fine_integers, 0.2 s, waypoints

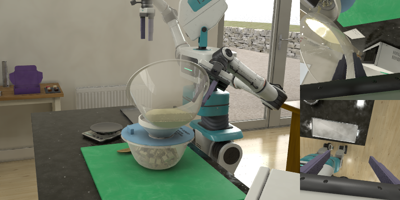R 301 -249 435, 0 0 -100, 0 -100 0, 128. L 427 695 301, 65 60 -46, -76 47 -46, 19. Base. Camera 961 1747 590, -32 -92 -24, -95 32 1
30057,-24917,43500,-31413,5,7,12800,42675,69464,30144,-12329,16419,1267,1911,0,0,0

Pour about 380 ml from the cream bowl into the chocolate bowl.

30010,-24980,43499,-31407,5,0,12800,42659,69371,30385,-12230,16208,1194,0,0,-5,1
